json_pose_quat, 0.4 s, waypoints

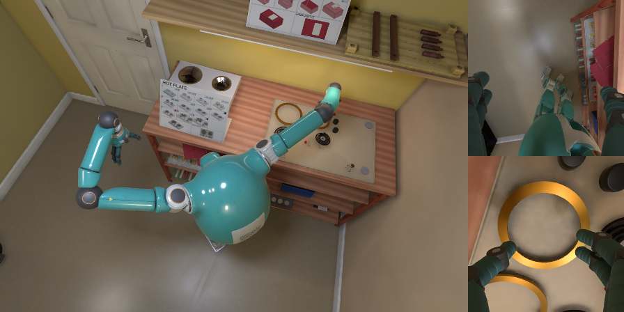R 163 -793 941, -2 -1 -100, -96 27 2, 71, tips 0 -44 146, 12 43 147, -12 43 147. L 358 320 1198, 0 0 -100, 47 -88 0, 126, tips 0 75 145, 12 -74 147, -12 -74 147. Base. Camera -398 248 2313, 38 -27 -89, -52 -85 3
{"right": {"position": [0.163, -0.793, 0.941], "rotation": [0.010, 0.604, -0.797, -0.002], "gripper": 0.071, "thumb": [0.000, -0.044, 0.146], "index": [0.012, 0.043, 0.147], "middle": [-0.012, 0.043, 0.147]}, "left": {"position": [0.358, 0.320, 1.198], "rotation": [0.001, 0.970, 0.245, -0.001], "gripper": 0.126, "thumb": [0.000, 0.075, 0.145], "index": [0.012, -0.074, 0.147], "middle": [-0.012, -0.074, 0.147]}, "base": [0.000, 0.000, 0.000]}

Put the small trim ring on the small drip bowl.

{"right": {"position": [0.165, -0.794, 0.914], "rotation": [0.008, 0.604, -0.797, -0.005], "thumb": [0.000, -0.045, 0.146], "middle": [-0.012, 0.044, 0.147]}}
